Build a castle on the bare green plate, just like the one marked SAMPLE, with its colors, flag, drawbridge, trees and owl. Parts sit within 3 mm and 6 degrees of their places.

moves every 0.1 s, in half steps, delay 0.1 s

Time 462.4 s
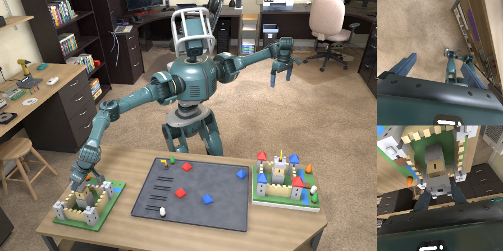C535 R367716459450585514473500404048e398667526 L614678592500600500416500447110e623656659

R504510501
R500512500
R500512500
R500512500
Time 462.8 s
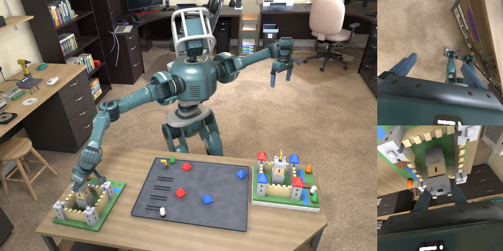C535 R368718459450586514473500404048e397667527 L614678592500600500415500447110e623656659

R500512500
R500510500
hold
R500506500
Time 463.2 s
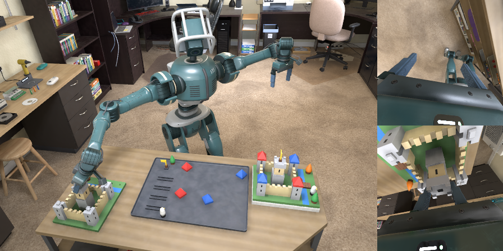C535 R368720459450586514473500404048e398668526 L614678593500600500415500447110e623656659

hold
hold
R500502500
hold
hold
hold
R500500500
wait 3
R500500500500500500510
hold
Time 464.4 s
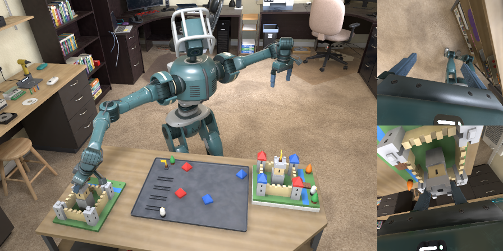C535 R368720459450586514473500404048e397668527 L614678592500600500416500447110e623656659

hold
hold
R500494500
R500468500
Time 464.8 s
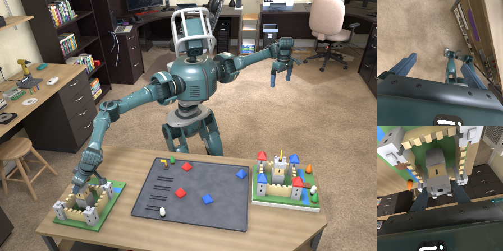C535 R368720460450586514473500404058e397668527 L614678592500600500416500447110e623656659

R502444498500500498500
R509434498499496496500
R527444499498490491497
R567478502497480481500
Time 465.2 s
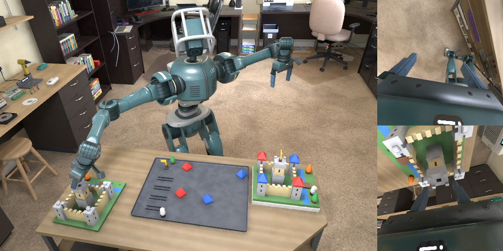C535 R369710459452587513474500403058e397666527 L614678592500600500416500447110e623656659

R605512506495470471500
R628532514497464465500
R636540524499464461500
R638540534502464460500
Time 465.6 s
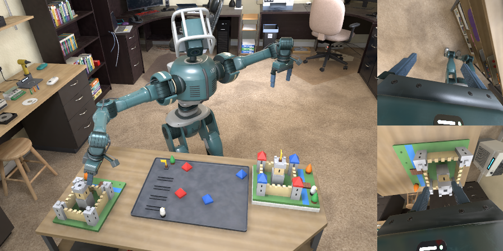C535 R388710460467594502493500400055e393668532 L614678592500600500416500447110e623656659

R636540544505464462500
R636538554507466463500
R633536560509466465500
R628534567511468465500
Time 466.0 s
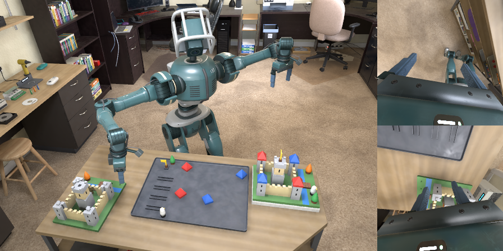C535 R416718469493600499519500402055e389670536 L614678592500600500416500447110e623656659

R627532573512470468500
R624530576512472470500
R621530582514472470500
R618530586515472472500
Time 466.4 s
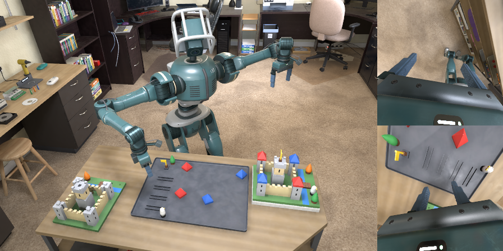C535 R443724483514599507541500409055e388671538 L614678592500600500416500447110e623656659

R615528589517472475500
R615526593517474475500
R609524592517476477500e527490466 Le498500500
R593524581516480481500
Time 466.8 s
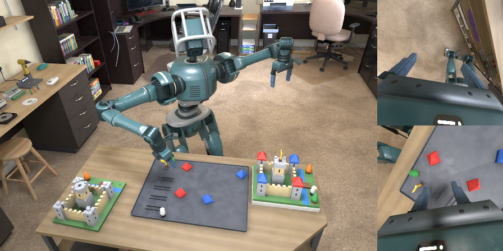C535 R467730502529593522558501419055e391671534 L614678592500600500416500447110e623656659

R572524562513484486500
R541538540508490491500
R519540518
R505528505502500498500
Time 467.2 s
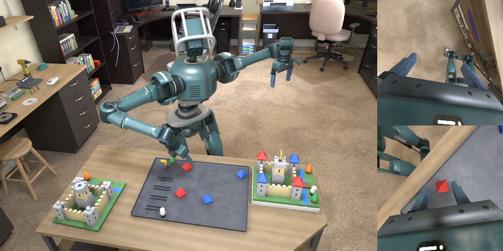C535 R482735515535588533568501427055e397669527 L614678592500600500416500447110e623656659

hold
hold
R500504500
R502522502
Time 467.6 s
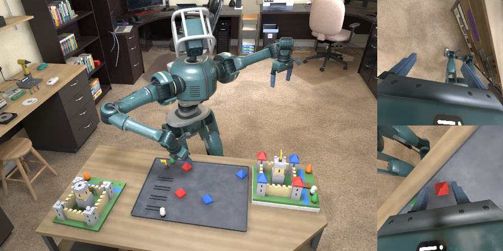C535 R483739516536587534568501427055e398670526 L614678592500600500415500447110e623656659

R502542502
R502552502498500500500
R502550500498500500493
R500536500
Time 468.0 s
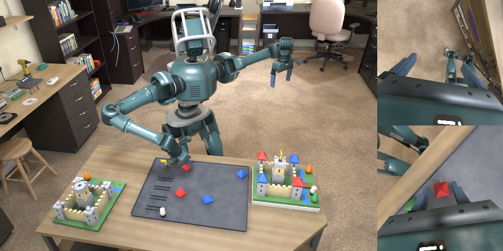C535 R483746516536587534568501427055e399671525 L614678592500600500416500447110e623656660

R500522498500502500475
R500510500
hold
hold
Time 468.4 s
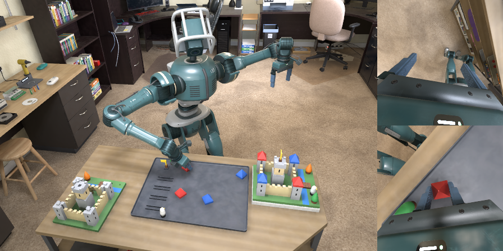C535 R483751516536587534567500426040e401672523 L614678592500600500416500447110e623656659

R498498500
R494478497500502500500
R488454490500506500500
R461448472500522500500
R430456452500538500500
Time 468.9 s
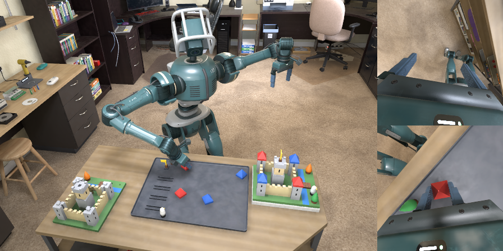C535 R482747515537587533566500425040e398671526 L614678592500600500416500447110e623656660

R406460435500550498500
R396460427500556498500
R392460427500558500500e456522581
R390458426500560502500e466526571
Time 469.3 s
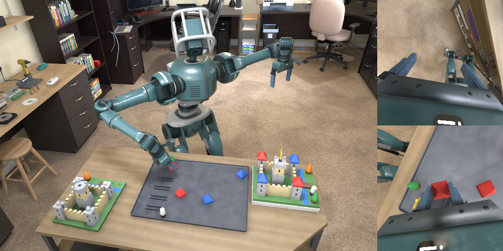C535 R464737503546587518537500407039e385673542 L614678592500600500415500447110e623656660

R390458426500560500500
R388458428500560500500
R385458429500562500500
R385456429500564502500e490508531
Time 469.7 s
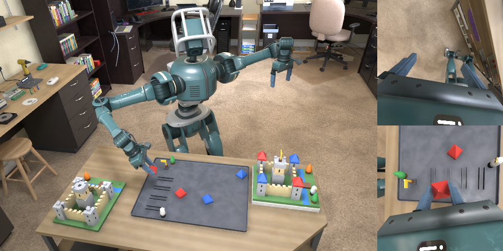C535 R440729487550587497494500400039e380677555 L614678592500600500415500447110e623655660

R383456431500564502500e494508521
R382454433500564500500e498506510
R382454435498564500500e500498502
R380454436498566502500e501494492
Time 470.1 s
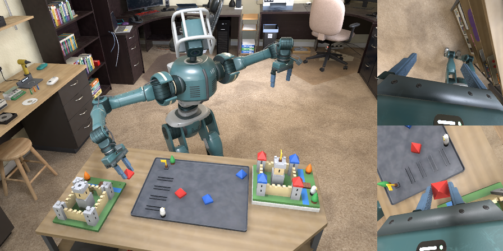C535 R415719473543587475450500413039e378678559 L614678592500600500416500447110e623656659

R377456440500566502500e503488482
R379456440500566500500e507488473
R379470442500568502500
R380484447500568502500
